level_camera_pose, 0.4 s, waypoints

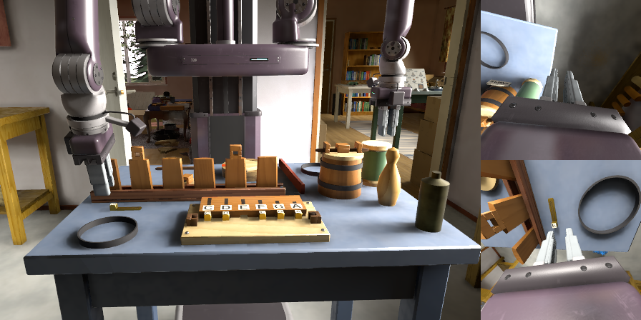R -275 233 632, -1 98 22, 7 22 -97, 22. L 415 189 941, 1 100 0, 100 -1 5, 16. Base. Camera 299, 0 28 96, 100 1 0
R431558408499598522507522403022 L604547485501600500600499505016 B500500500

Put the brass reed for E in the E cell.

R429559411499597523504523403022
